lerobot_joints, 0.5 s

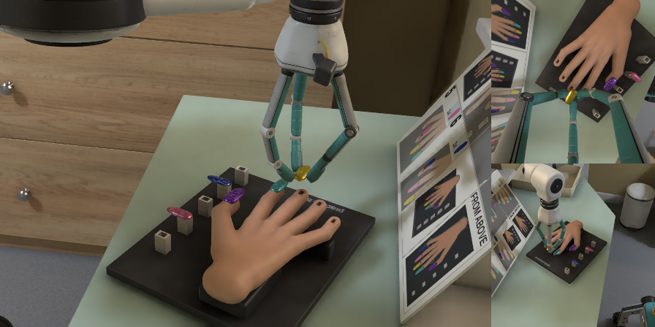R joints 100 26 -99 75 -85 83 76, 628 -56 81, 0 0 -100, -89 46 0, 18, tips 0 -17 200, 12 8 200, -12 7 199. Torso joints 259. Camera 513 -759 509, 6 86 -51, 100 -4 4
{"j1.pos": 100.3, "j2.pos": 25.8, "j3.pos": -99.3, "j4.pos": 74.9, "j5.pos": -85.2, "j6.pos": 83.3, "j7.pos": 76.1, "grip.pos": 10, "thumb_x.pos": 0.0, "thumb_y.pos": -17.0, "thumb_z.pos": 199.6, "index_x.pos": 12.1, "index_y.pos": 7.6, "index_z.pos": 199.6, "middle_x.pos": -12.4, "middle_y.pos": 7.3, "middle_z.pos": 199.1, "t1.pos": 258.9}

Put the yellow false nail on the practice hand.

{"j1.pos": 99.7, "j2.pos": 25.8, "j3.pos": -99.5, "j4.pos": 74.0, "j5.pos": -85.5, "j6.pos": 82.8, "j7.pos": 80.4, "grip.pos": 1, "thumb_x.pos": 0.0, "thumb_y.pos": -14.7, "thumb_z.pos": 199.0, "index_x.pos": 10.8, "index_y.pos": 5.7, "index_z.pos": 199.0, "middle_x.pos": -12.1, "middle_y.pos": 6.0, "middle_z.pos": 198.9, "t1.pos": 258.9}
